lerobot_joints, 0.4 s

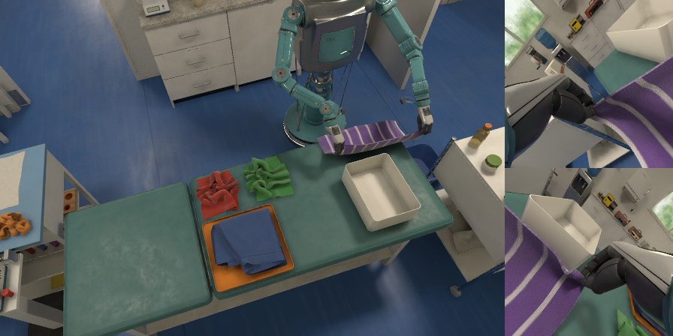R joints 65 30 -71 72 26 -49 55, 673 -203 827, 18 0 -98, 98 0 18, 1, tips 14 41 123, 21 56 125, 3 58 126. L joints 60 23 -50 58 25 -46 34, 708 237 827, 18 1 -98, -98 0 -18, 0, tips 15 -44 123, 21 -52 125, 4 -51 124. Torso joints 290. Base. Camera 1551 -802 2253, -54 10 -84, 28 96 -7
{"right_j1.pos": 65.4, "right_j2.pos": 30.5, "right_j3.pos": -71.2, "right_j4.pos": 72.1, "right_j5.pos": 25.8, "right_j6.pos": -48.9, "right_j7.pos": 55.1, "right_grip.pos": 1, "right_thumb_x.pos": 13.6, "right_thumb_y.pos": 41.4, "right_thumb_z.pos": 122.7, "right_index_x.pos": 21.5, "right_index_y.pos": 56.0, "right_index_z.pos": 125.1, "right_middle_x.pos": 3.4, "right_middle_y.pos": 58.2, "right_middle_z.pos": 126.3, "left_j1.pos": 60.0, "left_j2.pos": 23.4, "left_j3.pos": -50.4, "left_j4.pos": 58.4, "left_j5.pos": 25.4, "left_j6.pos": -46.1, "left_j7.pos": 33.6, "left_grip.pos": 0, "left_thumb_x.pos": 14.8, "left_thumb_y.pos": -44.4, "left_thumb_z.pos": 122.7, "left_index_x.pos": 21.1, "left_index_y.pos": -51.9, "left_index_z.pos": 125.5, "left_middle_x.pos": 4.0, "left_middle_y.pos": -50.6, "left_middle_z.pos": 123.8, "t1.pos": 290.1, "forward.pos": 0.0, "left.pos": 0.0, "turn_left.pos": 0.0}

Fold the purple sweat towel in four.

{"right_j1.pos": 56.3, "right_j2.pos": 35.4, "right_j3.pos": -69.0, "right_j4.pos": 84.1, "right_j5.pos": 9.0, "right_j6.pos": -49.2, "right_j7.pos": 67.4, "right_grip.pos": 0, "right_thumb_x.pos": 19.2, "right_thumb_y.pos": 68.2, "right_thumb_z.pos": 109.6, "right_index_x.pos": 19.6, "right_index_y.pos": 35.8, "right_index_z.pos": 115.2, "right_middle_x.pos": 4.4, "right_middle_y.pos": 45.7, "right_middle_z.pos": 119.9, "left_j1.pos": 47.7, "left_j2.pos": 29.7, "left_j3.pos": -47.6, "left_j4.pos": 75.5, "left_j5.pos": 11.4, "left_j6.pos": -44.6, "left_j7.pos": 45.6, "left_grip.pos": 0, "left_thumb_x.pos": 19.0, "left_thumb_y.pos": -69.7, "left_thumb_z.pos": 108.9, "left_index_x.pos": 19.6, "left_index_y.pos": -31.7, "left_index_z.pos": 114.9, "left_middle_x.pos": 4.8, "left_middle_y.pos": -43.5, "left_middle_z.pos": 119.8, "t1.pos": 290.1, "forward.pos": 0.0, "left.pos": -0.1, "turn_left.pos": 0.0}
